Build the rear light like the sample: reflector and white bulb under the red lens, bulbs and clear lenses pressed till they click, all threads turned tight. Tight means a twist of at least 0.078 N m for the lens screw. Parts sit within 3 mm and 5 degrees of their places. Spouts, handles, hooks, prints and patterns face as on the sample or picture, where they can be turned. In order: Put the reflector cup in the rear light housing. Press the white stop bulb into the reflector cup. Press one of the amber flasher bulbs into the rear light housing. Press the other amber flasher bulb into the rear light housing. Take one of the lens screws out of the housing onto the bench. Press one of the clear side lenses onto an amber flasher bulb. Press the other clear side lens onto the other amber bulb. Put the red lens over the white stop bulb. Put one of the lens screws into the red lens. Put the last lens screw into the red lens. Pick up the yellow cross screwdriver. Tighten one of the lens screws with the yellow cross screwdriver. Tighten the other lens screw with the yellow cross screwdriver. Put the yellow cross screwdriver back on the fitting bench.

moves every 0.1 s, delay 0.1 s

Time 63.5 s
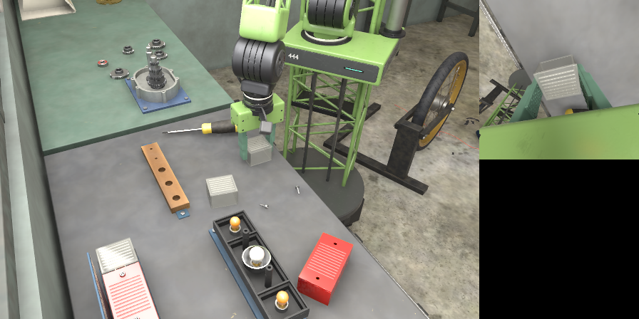C540 R510658443500600500409500458057e528489486

R500492500
R499487497
R499484493
R497484482
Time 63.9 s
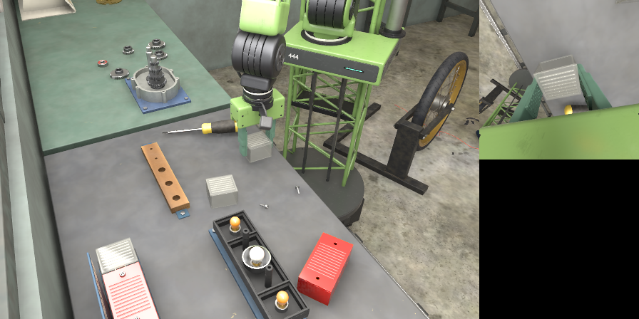C540 R509653441500600500409500458057e530486489

R494484468
R492485457
R492485453
R492484452
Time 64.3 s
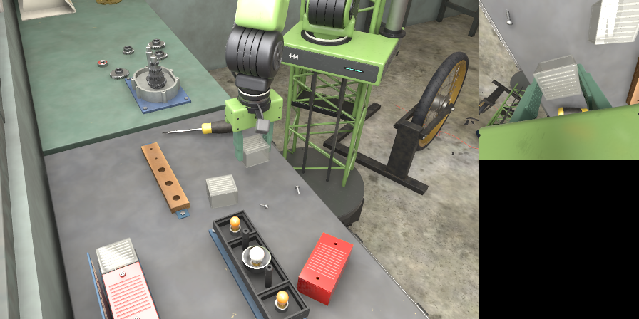C540 R507646427500600501409501457057e531487487

R491485452
R491485452
R491484452499499500500
R492485452
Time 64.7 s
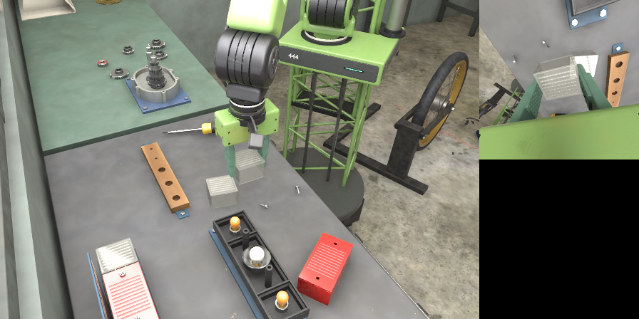C540 R503639406500600501410501457057e531492481

R492485452
R492487454
R492491458
R493501467
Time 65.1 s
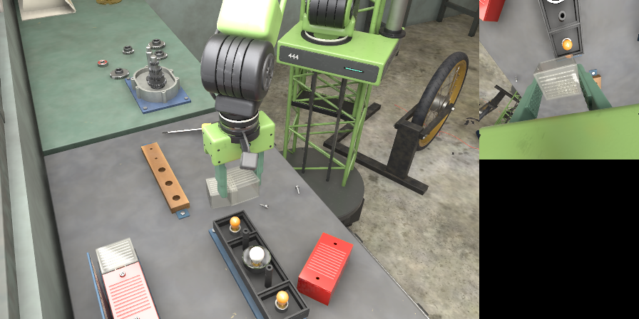C540 R499633386500600501410501457057e531499473

R496513478
R498521489
R499522496
R500518499
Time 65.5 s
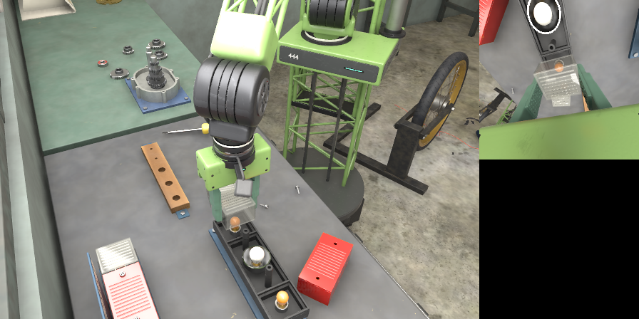C540 R498639377500600500410500457057e529507466

R500510500
R500503500
R500501500
hold
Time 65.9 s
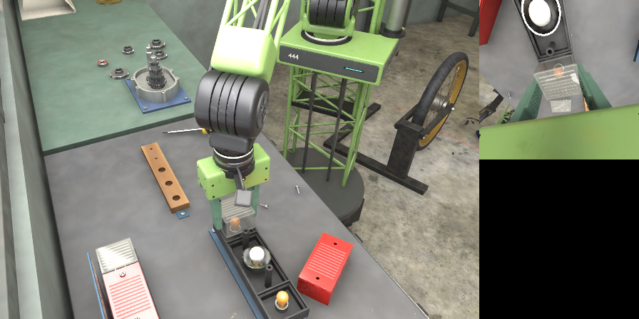C540 R498643377500600500410500457057e528510464

hold
hold
R499500500501500503500
R499500501504500508500
R500501501504499509500
